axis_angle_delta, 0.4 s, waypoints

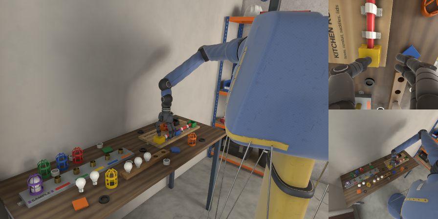R 533 -403 80, 1 3 -100, -90 43 1, 64, tips 0 -43 178, 15 43 178, -15 43 178. Base. Camera 239 964 744, 21 -92 -32, -97 -23 5

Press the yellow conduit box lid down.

position: -0.1 0.1 -0.2; rotation: 0.51 0.85 0.11 1.7; gripper: 7.5; thumb: 0.0 -1.1 0.0; index: 0.0 0.3 0.0; middle: 0.0 0.3 0.0
base: 0.0 0.0 0.0
